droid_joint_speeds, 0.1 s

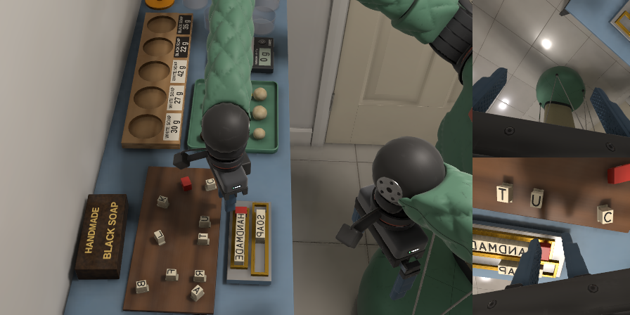R joints 120 33 -118 109 -69 73 67, 721 -77 65, 0 0 -100, -1 -100 0, 28. L joints 125 56 -99 121 -63 98 -115, 595 241 250, 0 0 -100, 0 -100 0, 110. Torso joints 492. Camera 974 611 1038, -24 -61 -76, -93 36 1

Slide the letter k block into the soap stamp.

[0.12, -0.06, -0.24, -0.22, 0.18, -0.10, 1.57, 0.75, 0.01, 0.00, 0.00, -0.01, 0.01, 0.01, 0.00, 0.00, -0.005]
